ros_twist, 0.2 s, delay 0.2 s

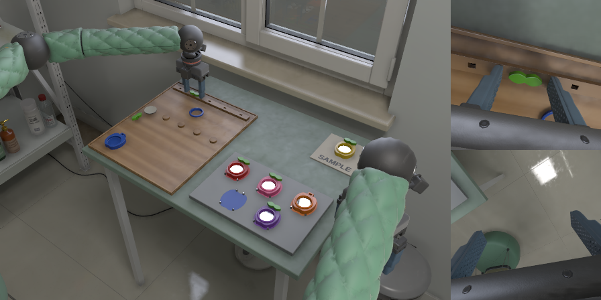R 774 -525 269, 0 0 -100, 0 -100 0, 110. L 950 382 33, 0 0 -100, 32 -95 0, 59. Camera 274 -820 995, 41 62 -67, 82 -57 -2

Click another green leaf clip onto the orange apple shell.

right_twist: {linear: {x: 0.000, y: 0.000, z: 0.000}, angular: {x: 0.00, y: 0.00, z: 0.00}}
right_gripper: {position: 0.110}
left_twist: {linear: {x: 0.000, y: 0.000, z: 0.000}, angular: {x: 0.00, y: 0.00, z: 0.00}}
left_gripper: {position: 0.033}
